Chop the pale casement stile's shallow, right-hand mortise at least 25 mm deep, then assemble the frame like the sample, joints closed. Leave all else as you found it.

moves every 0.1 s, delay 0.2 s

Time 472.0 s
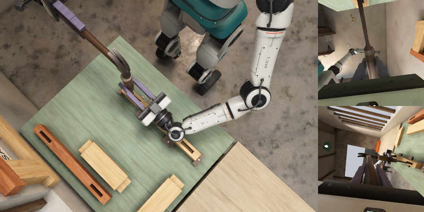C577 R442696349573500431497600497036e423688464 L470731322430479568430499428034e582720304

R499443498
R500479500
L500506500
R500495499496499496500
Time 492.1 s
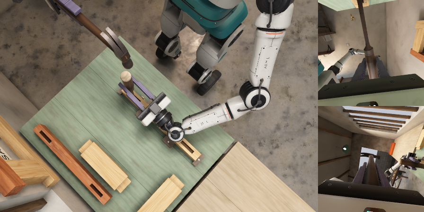C577 R445681349572489432505599489034e424688465 L470731322430478568430499428034e582720304

R507465496497501495500
R509445496493500491500
R511415497484500484500e498494499
R512407497480500480500e498498495
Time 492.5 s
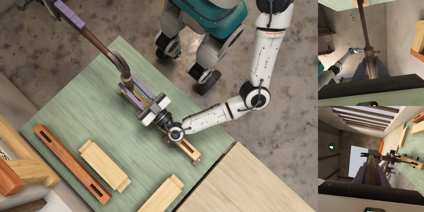C577 R444692349572495431501600494034e424691465 L470731322430478568430499428034e582720304

R505451499489500488500e499501496
R497518501503499502500e501501502
R485597502520500520500e501497505
R479636505527501529500e500498501
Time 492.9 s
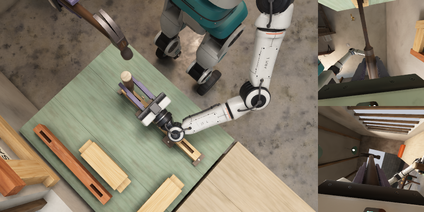C577 R448661348568467435521594474034e424689464 L470731322430478568430499428034e582721304

R489579505514500514500e500502499
R501498500501500498500e500500501
R502451495502501497500e497485503
R499427494503500497500e494476498
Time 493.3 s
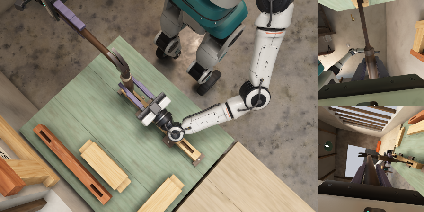C577 R442697350573499431497600496038e424689464 L470731322430479568430499428034e582720304

R499442497500500497500e496484497
R499479499e499495499
R498495500e500502499
Re500503499
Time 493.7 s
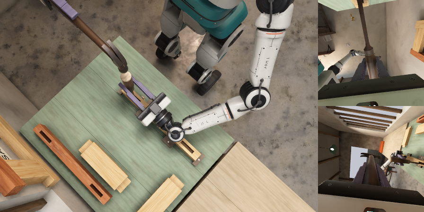C577 R443676348572499431501600499034e422682464 L470731322430478568430499428034e582721304

hold
hold
R513465499482500485500
R523441500470500475500
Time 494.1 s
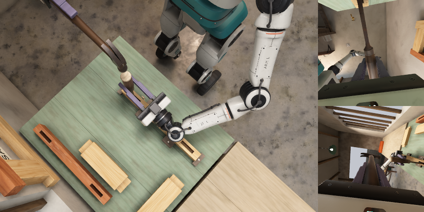C577 R442675348572500431500600500034e422682464 L470731322430478568430499428034e582721304

R514469502
R499526502502500502500
R486595502520501521500
R479634505527501529500
